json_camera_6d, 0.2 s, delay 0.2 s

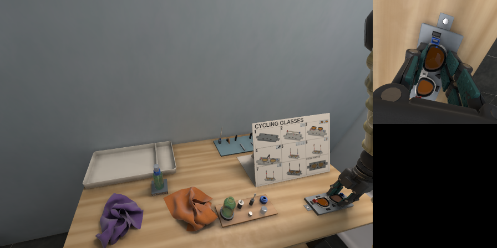R 643 305 664, -1 81 59, 20 58 -79, 35. Base. Camera 677, 0 -81 -59
{"arm": {"position": [0.643, 0.305, 0.664], "rotation": [0.980, -0.111, 0.167, 0.200, 0.578, -0.791], "gripper": 0.035}, "base": [0.000, 0.000, 0.000]}

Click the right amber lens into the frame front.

{"arm": {"position": [0.643, 0.305, 0.664], "rotation": [0.980, -0.111, 0.167, 0.200, 0.577, -0.791], "gripper": 0.046}, "base": [0.000, 0.000, 0.000]}
